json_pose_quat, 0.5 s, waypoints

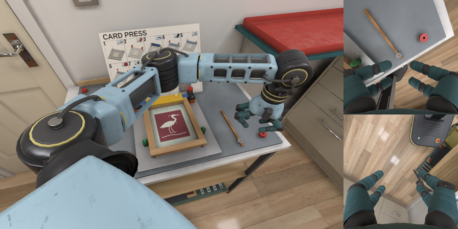R 336 -325 152, 0 1 -100, -13 99 1, 70, tips 19 -43 131, 19 43 131, -19 43 131, -19 -43 131. L 509 88 112, 0 0 -100, 42 -91 0, 29, tips 19 23 109, 19 -23 109, -19 -23 109, -19 23 109. Base. Head 46 50. Camera 106 55 534, 44 47 -77, 72 -69 0
{"right": {"position": [0.336, -0.325, 0.152], "rotation": [0.002, 0.064, -0.998, -0.003], "gripper": 0.070, "thumb": [0.019, -0.043, 0.131], "index": [0.019, 0.043, 0.131], "middle": [-0.019, 0.043, 0.131], "ring": [-0.019, -0.043, 0.131]}, "left": {"position": [0.509, 0.088, 0.112], "rotation": [0.000, -0.976, -0.216, 0.001], "gripper": 0.029, "thumb": [0.019, 0.023, 0.109], "index": [0.019, -0.023, 0.109], "middle": [-0.019, -0.023, 0.109], "ring": [-0.019, 0.023, 0.109]}, "base": [0.000, 0.000, 0.000], "head": [0.811, 0.872]}

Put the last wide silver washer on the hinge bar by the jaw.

{"left": {"position": [0.488, 0.077, 0.033], "rotation": [-0.002, -0.905, -0.425, -0.001], "gripper": 0.030, "thumb": [0.019, 0.024, 0.110]}}
